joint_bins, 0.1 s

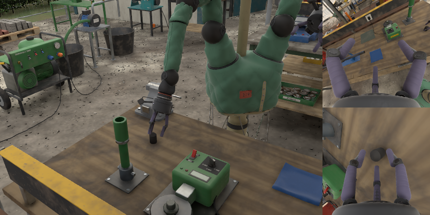R joints 48 -23 93 64 86 -9 114, 384 -540 48, 37 -37 -85, -92 -30 -26, 56. L joints -7 -15 26 119 92 28 57, 493 25 440, 61 -71 -35, -73 -68 10, 102. Torso joints 305. Camera 1463 -635 761, -87 11 -48, 14 99 -4

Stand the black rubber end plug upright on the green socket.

128 132 127 127 122 128 134 138 128 128 128 128 128 128 129 255 128
